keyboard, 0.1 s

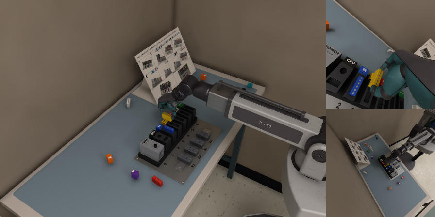R 30 989 1114, 6 100 -2, -80 6 60, 24, tips 15 14 122, 15 74 123, 7 32 70, -8 29 64, -17 31 57. Base. Camera 1142, 1 65 76, 100 -1 0

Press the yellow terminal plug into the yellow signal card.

> d8 f5 w1 q1 x15
